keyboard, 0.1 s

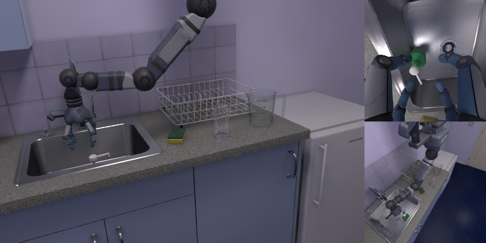R -417 471 1116, 1 100 0, 52 -1 85, 80, tips 0 -48 147, 48 0 147, 0 48 147, -48 0 147. Base. Camera 702, -2 35 94, 100 6 0

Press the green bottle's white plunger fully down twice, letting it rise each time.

> f4
